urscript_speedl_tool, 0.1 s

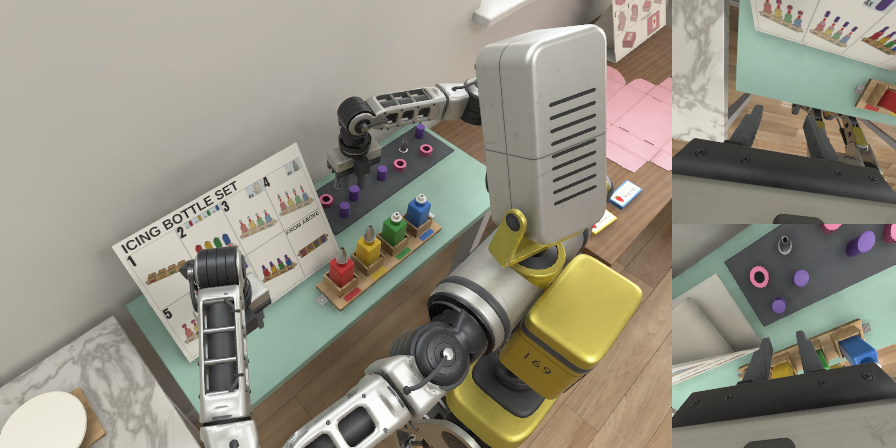R 42 809 738, 0 100 0, 88 0 48, 34. L -161 754 344, -1 100 0, 74 0 67, 57. Base. Camera 947, 0 79 61, 100 0 0

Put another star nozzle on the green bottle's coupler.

speedl(in_tool([0.194, 0.061, 0.088, -0.02, 0.00, -0.15]), a=5) # right
rq_move(175) # right
speedl(in_tool([0.000, 0.000, 0.000, 0.00, 0.00, 0.00]), a=5) # left
rq_move(122) # left
set_base([0.000, 0.000, 0.00])
